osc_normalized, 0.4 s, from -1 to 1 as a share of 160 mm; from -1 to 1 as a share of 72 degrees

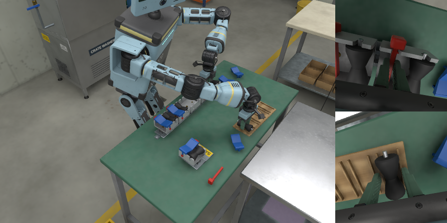R 633 -153 30, 0 0 -100, -40 -92 0, 42. L 356 71 65, 0 0 -100, 35 94 0, 9. Base. Camera 639 -1271 1150, -27 67 -69, 93 36 -3

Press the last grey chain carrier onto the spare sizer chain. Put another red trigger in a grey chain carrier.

[0.000, 0.000, 0.000, 0.005, 0.004, 0.000, 0.57, -0.002, 0.000, 0.002, 0.000, 0.000, 0.000, 0.56, 0.000, 0.000, 0.000]
